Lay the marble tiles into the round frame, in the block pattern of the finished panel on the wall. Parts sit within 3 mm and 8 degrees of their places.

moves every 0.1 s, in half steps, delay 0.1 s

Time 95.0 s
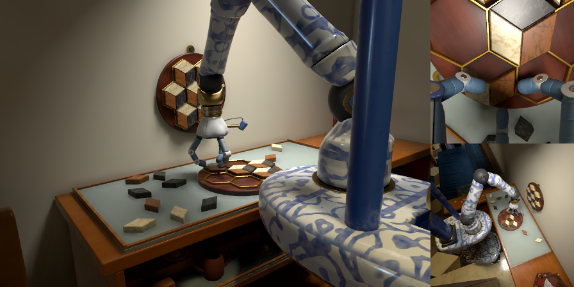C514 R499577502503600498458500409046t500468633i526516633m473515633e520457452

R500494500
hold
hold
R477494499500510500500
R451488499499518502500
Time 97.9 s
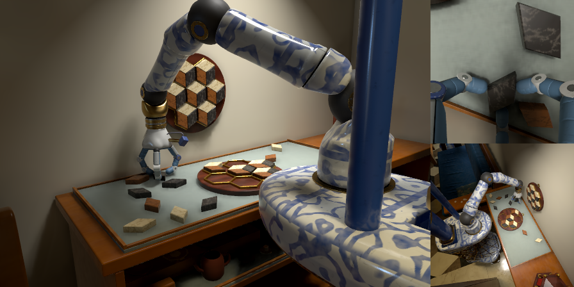C514 R457585504500600500418500443040t500471633i524514633m476514633e499480449

Rt500502499i499499499m501499499
Rt500504498i496498497m504498497
R500498500t500505498i495497497m504497497
R500492500t500505498
R502484501i496497498m504497498
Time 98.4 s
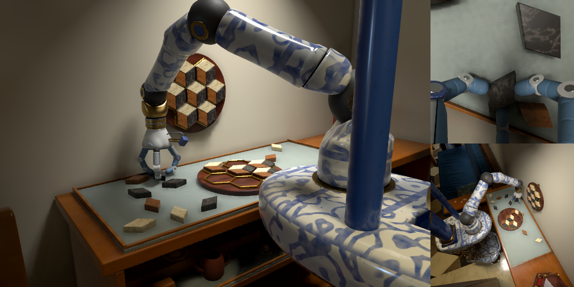C514 R457585504500600500418500443037t500472633i522513632m478513632e499480449

R506470500
R513460501500502500500
R527454503500508500500
R546458504500516500500
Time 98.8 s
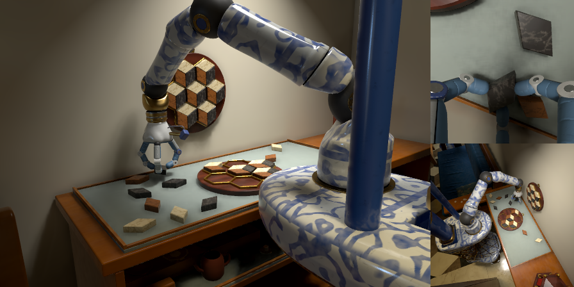C514 R459579505500600500418500443037t500472633i522513632m478514632e501476448

R569468505500522500500e526458485
R586482506501526498500
R593492506501526498500
R596496508498526499500
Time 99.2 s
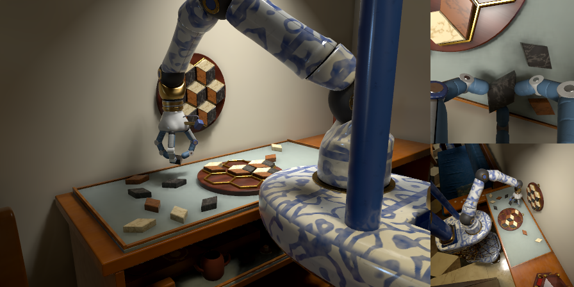C514 R473572505499600500410500456037t500472633i522513632m478514632e507467445

R596498508498528499500
R593500506501528498500
R585502505501526498500e521482502
R574506505499524497500
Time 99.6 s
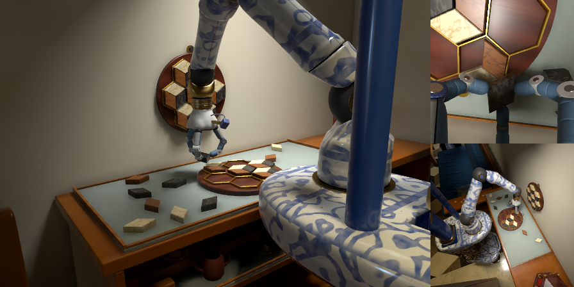C514 R493572506499600500403499475037t500472633i522513632m478514632e514459446

R554508505499520497500
R535508504501514498500
R516506502
R504502500
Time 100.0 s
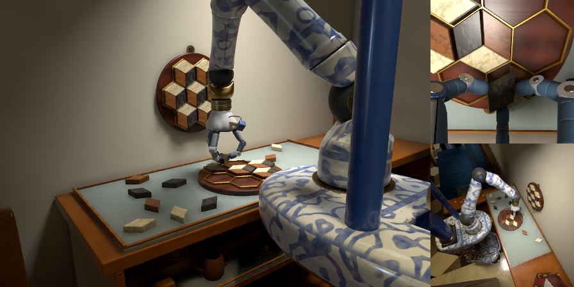C514 R506574507500600500400500490037t500472633i522513632m478514632e517457447

hold
hold
R501506503497502503500i497496498m503496498
R503514503493502506500
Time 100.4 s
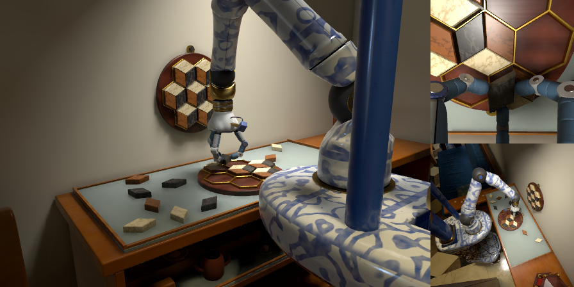C514 R506574507500600500400500491037t500472633i522513632m478514632e517457448

R503514503
R502512501
R496510498
R494508498t500503499i498497499m502497499
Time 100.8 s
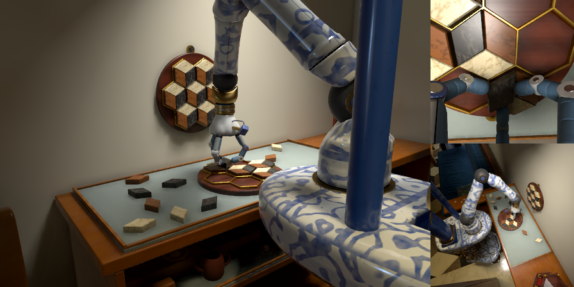C514 R506578507498600497400498492037t500472633i522513632m478513632e517459451

R494504498t500501500i499499500m501499500
R498502499t500499500i501500500m499500500
R500502500t500498500i501501500m499501500
R500500500t500498500i502501500m498501500
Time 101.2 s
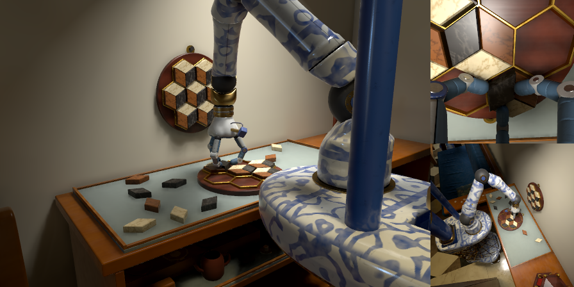C514 R506579507498600497400498492038t500471633i523513633m477514633e516459451

R500498500t500496500i504503500m496502500
R500494500t500498500i504502500m496502500
R500484500
R501478498
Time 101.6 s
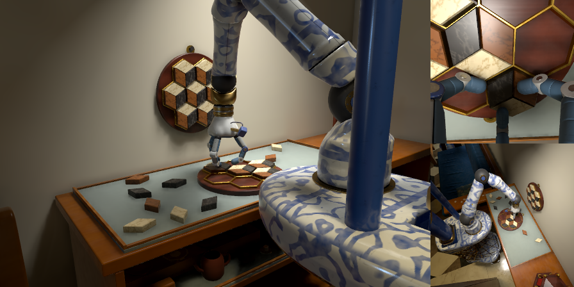C514 R506578507498600497400498492045t500468633i526516633m474516633e517459451

R501484498
hold
hold
hold
R487494484500496500500
